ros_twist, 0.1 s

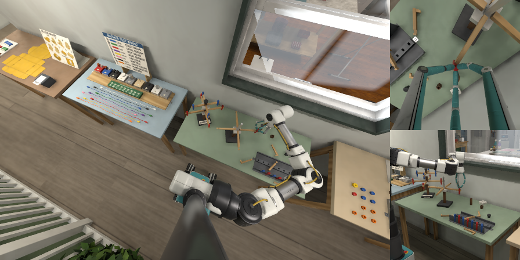R 612 -299 202, 1 7 -100, 94 33 4, 8, tips 0 -8 199, 10 7 199, -10 8 199. Base. Camera 38 13 1178, 35 15 -92, 39 -92 -1

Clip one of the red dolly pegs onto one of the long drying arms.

twist: {linear: {x: 0.000, y: 0.000, z: 0.000}, angular: {x: 0.00, y: 0.00, z: 0.00}}
gripper: {position: 0.010}
thumb: {thumb_x: 0.000, thumb_y: -0.051, thumb_z: 0.014}
index: {index_x: 0.066, index_y: 0.026, index_z: 0.020}
middle: {middle_x: -0.068, middle_y: 0.027, middle_z: 0.021}
cmd_vel: {linear: {x: 0.000, y: 0.000}, angular: {z: 0.00}}
